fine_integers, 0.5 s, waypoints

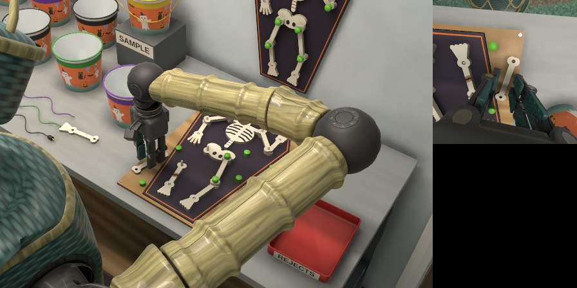R 518 182 43, 0 0 -100, 5 100 0, 28. Camera -102 -589 1057, 53 47 -70, 70 -71 5
51820,18163,4284,761,31359,-13,2831

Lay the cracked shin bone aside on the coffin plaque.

53140,11464,5687,-5067,31022,60,2831
